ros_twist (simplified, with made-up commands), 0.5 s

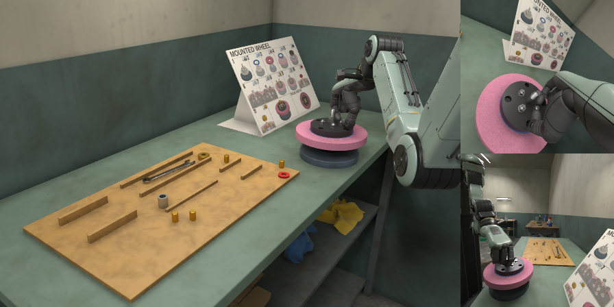R 597 -319 101, 1 -1 -100, 91 -40 2, 7, tips 22 37 129, 24 74 132, 8 53 78, -14 51 69. Base. Camera -116 556 493, 75 -52 -41, -57 -83 0

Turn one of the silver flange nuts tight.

twist: {linear: {x: 0.002, y: -0.001, z: 0.001}, angular: {x: -0.01, y: 0.00, z: 0.35}}
gripper: {position: 0.006}
thumb: {thumb_x: 0.000, thumb_y: 0.005, thumb_z: 0.000}
index: {index_x: 0.001, index_y: -0.004, index_z: -0.002}
middle: {middle_x: 0.000, middle_y: -0.001, middle_z: 0.015}
ring: {ring_x: 0.000, ring_y: -0.004, ring_z: 0.014}
cmd_vel: {linear: {x: 0.000, y: 0.000}, angular: {z: 0.000}}
